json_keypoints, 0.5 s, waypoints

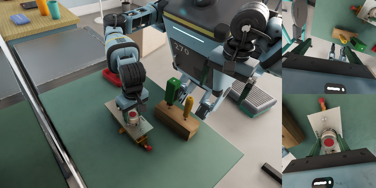R 501 78 952, 0 0 -100, 100 0 0, 51. L 322 286 1146, 0 1 -100, 12 -99 -1, 110. Base. Camera 766 456 1517, -45 -56 -69, -79 61 2
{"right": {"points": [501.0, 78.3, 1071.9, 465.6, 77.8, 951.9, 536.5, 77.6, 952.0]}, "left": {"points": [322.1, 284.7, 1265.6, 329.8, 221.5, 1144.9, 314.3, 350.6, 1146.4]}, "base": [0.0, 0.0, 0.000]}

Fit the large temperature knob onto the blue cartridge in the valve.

{"right": {"points": [500.5, 78.2, 1069.9, 470.4, 77.8, 949.8, 531.6, 77.6, 950.0]}, "left": {"points": [323.0, 285.2, 1265.1, 331.6, 221.9, 1144.5, 315.8, 350.9, 1145.7]}, "base": [-0.1, 0.4, 0.000]}
